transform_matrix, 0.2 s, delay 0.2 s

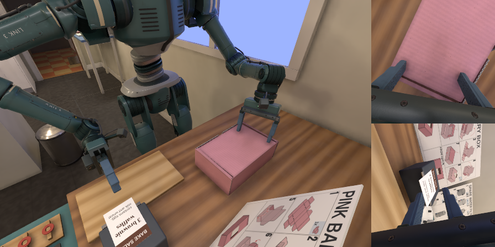R 361 -371 114, 96 -5 -29, 29 1 96, 36. L 483 97 98, 8 -26 -96, -98 -20 -3, 100. Base. Camera 695 -396 514, -62 51 -60, 65 76 -3
right matrix: 0.048 0.290 0.956 0.361 0.998 0.013 -0.054 -0.371 -0.028 0.957 -0.288 0.114; gripper: 0.036
left matrix: 0.187 -0.979 0.082 0.483 -0.944 -0.203 -0.259 0.097 0.270 -0.029 -0.962 0.098; gripper: 0.100
base: 0.000 0.000 0.000

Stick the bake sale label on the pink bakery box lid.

right matrix: 0.050 0.292 0.955 0.366 0.998 0.013 -0.056 -0.383 -0.029 0.956 -0.291 0.087
left matrix: 0.193 -0.979 0.064 0.480 -0.946 -0.203 -0.254 0.098 0.262 -0.012 -0.965 0.085
